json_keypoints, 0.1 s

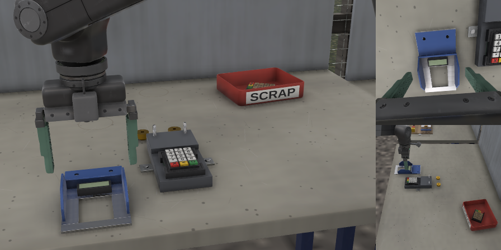R 542 240 66, 0 0 -100, -43 -90 0, 110. Base. Camera -78 519 390, 74 -55 -38, -60 -80 -1
{"arm": {"points": [541.8, 240.0, 185.7, 569.6, 298.8, 65.7, 513.8, 181.4, 65.7]}, "base": [0.0, 0.0, 0.000]}

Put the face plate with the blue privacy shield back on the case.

{"arm": {"points": [541.5, 238.9, 176.9, 569.4, 297.8, 57.0, 513.6, 180.4, 56.8]}}
